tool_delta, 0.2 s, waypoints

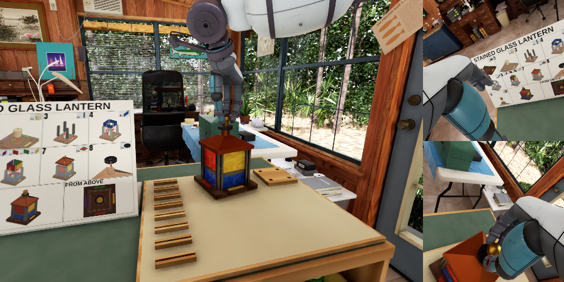R 38 92 608, 0 100 0, 53 0 85, 19, tips 22 38 153, 34 77 154, 9 78 154. L -366 -36 258, 0 100 0, 57 0 -82, 119, tips 22 14 152, 30 -130 154, 6 -130 154. Base. Camera 311, 0 26 97, 100 0 0

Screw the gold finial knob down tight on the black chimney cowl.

R500501501500499508485t500506499i499498500m500497500 L502500499500500500500 B500500500
